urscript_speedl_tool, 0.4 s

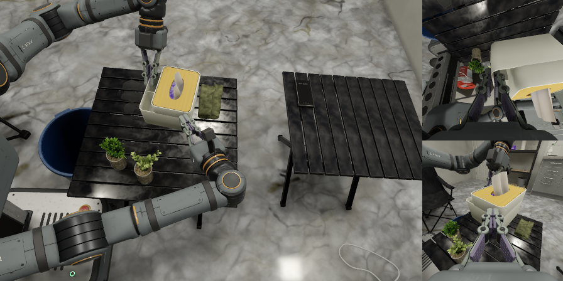R -11 684 438, -49 17 86, 87 0 49, 0. L -120 707 594, -4 84 -54, 96 -10 -24, 4. Camera 1470, 7 87 49, 100 -8 0

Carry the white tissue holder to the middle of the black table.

speedl(in_tool([0.015, -0.003, 0.001, 0.03, 0.02, 0.00]), a=5) # right
rq_move(255) # right
speedl(in_tool([-0.007, -0.004, -0.011, 0.00, 0.00, 0.00]), a=5) # left
rq_move(255) # left
